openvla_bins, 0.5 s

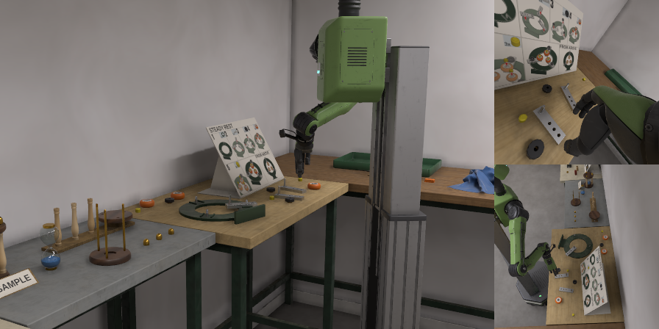R 197 29 2186, -1 98 18, 9 -18 98, 52, tips 15 13 124, 23 80 126, 6 81 125, -10 40 66. Base. Camera 537, 1 -98 -18

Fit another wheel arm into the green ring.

124 148 143 127 135 129 138 128 128 128 128 128 128 128 128 128 128 128 128 128 128 128
